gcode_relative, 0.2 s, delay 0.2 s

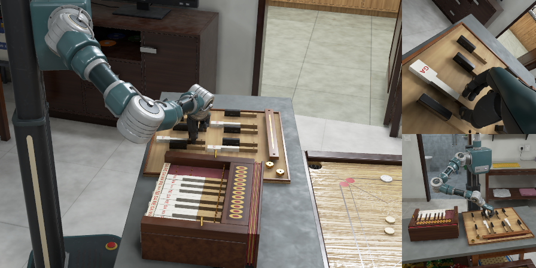R 430 -59 28, 1 0 -100, 11 99 0, 18, tips 15 30 124, 23 63 126, 7 63 126, -10 41 66, -21 39 60. Base. Camera 229 -1686 960, 12 86 -49, 99 -12 2

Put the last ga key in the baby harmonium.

G91 G1 X0.0 Y0.0 Z0.0 A0.0 B0.0 C0.0 S3.6
M100 (thumb) 0.0 9.3 -0.5
M100 (index) -2.1 -5.3 0.3
M100 (middle) -1.1 -7.4 -1.0
